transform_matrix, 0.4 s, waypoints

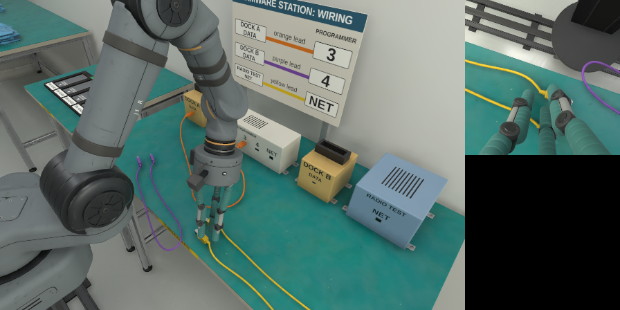R 376 -140 37, -32 -14 -94, -84 49 21, 23. Base. Camera 114 -475 611, 55 54 -64, 70 -71 0
matrix: -0.432 -0.844 -0.318 0.376 -0.859 0.492 -0.138 -0.140 0.273 0.214 -0.938 0.037; gripper: 0.023
base: 0.000 0.000 0.000

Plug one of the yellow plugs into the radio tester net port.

matrix: -0.436 -0.846 -0.307 0.371 -0.860 0.492 -0.136 -0.139 0.266 0.204 -0.942 0.024
